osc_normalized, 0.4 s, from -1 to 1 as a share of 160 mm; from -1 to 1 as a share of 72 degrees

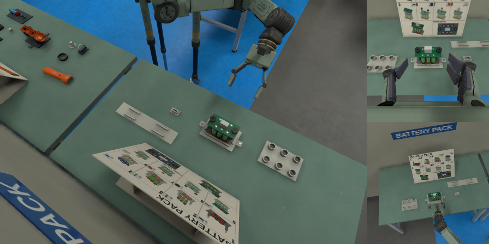R 652 341 180, 74 -38 -56, -45 -89 -1, 90. Base. Camera 1083 181 757, -44 -6 -90, -10 100 -3

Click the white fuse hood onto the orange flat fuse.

done
